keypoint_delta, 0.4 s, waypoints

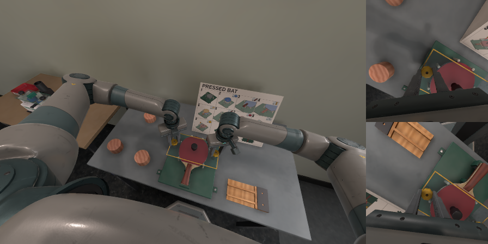R 172 656 302, 0 100 0, -99 0 -16, 35. L -51 656 369, 0 100 0, 93 0 37, 35. Base. Camera 1565, 0 79 61, 100 0 0

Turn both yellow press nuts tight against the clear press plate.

R500499501479501453521501547 L499499501490501449511501551 B500500500
